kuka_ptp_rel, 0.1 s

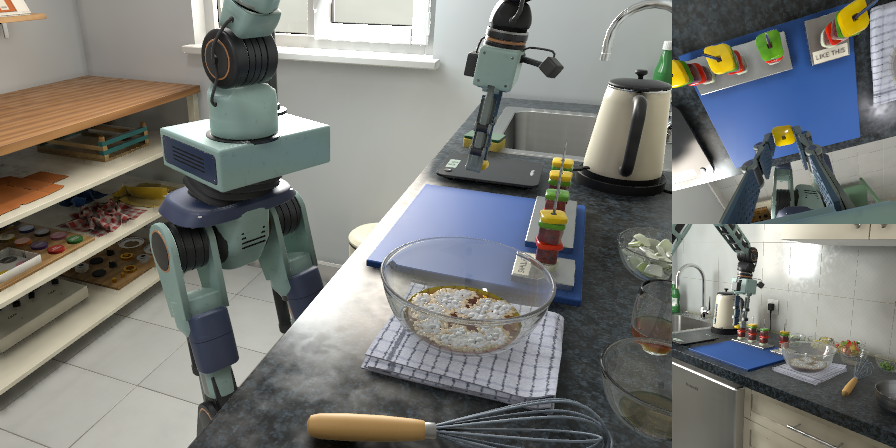R joints -5 27 27 101 -13 63 12, 434 199 144, -11 -5 -99, 41 -91 0, 33. Torso joints 418. Base. Camera 966 -628 442, -67 62 -41, 68 73 0

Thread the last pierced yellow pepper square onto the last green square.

PTP_REL {A1 -1.35, A2 3.65, A3 -0.55, A4 -7.58, A5 -0.53, A6 5.51, A7 -0.47}
GRIP(30.7)
